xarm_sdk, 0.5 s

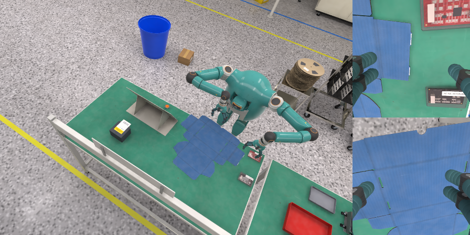R 352 -53 136, 13 13 -98, 8 99 14, 90, tips 0 -57 146, 12 50 147, -12 50 147. L 422 295 112, 10 -14 -99, 1 99 -14, 90, tips 0 57 146, 12 -51 147, -12 -51 147. Base. Camera 1404 208 1464, -50 -31 -81, -64 76 10
right.set_servo_cartesian([352.3, -52.9, 135.6, 171.7, 6.8, 174.6])
right.set_gripper_position(605)
right.move_thumb(0.0, -57.0, 145.9)
right.move_index(11.5, 50.2, 146.7)
right.move_middle(-11.5, 49.6, 146.6)
left.set_servo_cartesian([421.7, 294.9, 112.3, -172.2, 5.9, -179.6])
left.set_gripper_position(610)
left.move_thumb(0.0, 56.7, 145.8)
left.move_index(11.5, -50.9, 146.8)
left.move_middle(-11.5, -50.8, 146.9)
base.move(0.0, 0.0, 0.0)

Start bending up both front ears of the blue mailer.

right.set_servo_cartesian([349.3, -179.0, 125.0, 167.3, 0.0, 179.7])
right.set_gripper_position(393)
right.move_thumb(0.0, -40.8, 139.7)
right.move_index(11.5, 33.6, 133.0)
right.move_middle(-11.5, 33.6, 131.7)
left.set_servo_cartesian([350.2, 183.5, 124.4, -167.5, 0.3, -179.9])
left.set_gripper_position(399)
left.move_thumb(0.0, 41.5, 140.8)
left.move_index(11.5, -34.5, 134.0)
left.move_middle(-11.5, -34.9, 134.1)
